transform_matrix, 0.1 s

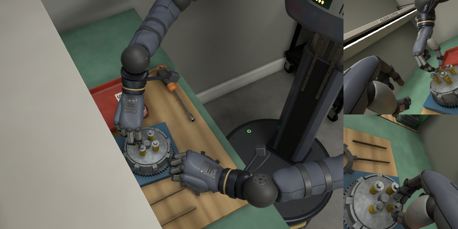R 570 -264 113, -1 -1 -100, 87 50 -1, 16, tips 14 31 124, 24 62 126, 6 63 125, -10 41 64, -21 39 58. L 612 -91 181, 15 -60 -79, -19 76 -62, 13, tips 15 -27 124, 15 -66 125, 7 -43 74, -10 -40 66, -21 -39 60. Base. Camera 999 203 1117, -44 -36 -82, -63 78 0
right matrix: -0.496 0.868 -0.009 0.570 0.868 0.496 -0.012 -0.264 -0.006 -0.014 -1.000 0.113; gripper: 0.016; thumb: 0.014 0.031 0.124; index: 0.024 0.062 0.126; middle: 0.006 0.063 0.125; ring: -0.010 0.041 0.064; little: -0.021 0.039 0.058
left matrix: -0.971 -0.190 0.146 0.612 -0.240 0.764 -0.598 -0.091 0.002 -0.616 -0.788 0.181; gripper: 0.013; thumb: 0.015 -0.027 0.124; index: 0.015 -0.066 0.125; middle: 0.007 -0.043 0.074; ring: -0.010 -0.040 0.066; little: -0.021 -0.039 0.060
base: 0.000 0.000 0.000

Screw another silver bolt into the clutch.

right matrix: -0.831 0.556 -0.005 0.571 0.556 0.831 -0.003 -0.264 0.002 -0.005 -1.000 0.114; gripper: 0.017; thumb: 0.015 0.031 0.125; index: 0.023 0.062 0.126; ring: -0.010 0.041 0.065; little: -0.021 0.039 0.059
left middle: 0.006 -0.043 0.074
